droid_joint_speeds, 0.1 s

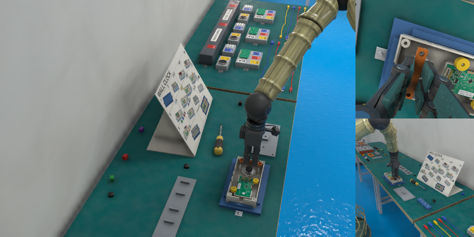R joints 124 35 41 125 -80 -53 63, 584 -134 71, 0 -1 -100, -22 98 -1, 13. Torso joints 616. Base. Camera 227 1042 1105, 40 -71 -58, -87 -49 0

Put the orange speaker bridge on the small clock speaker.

[-0.02, -0.03, 0.03, -0.01, -0.01, -0.01, 0.04, 1.00, 0.003, 0.000, 0.000, 0.00]
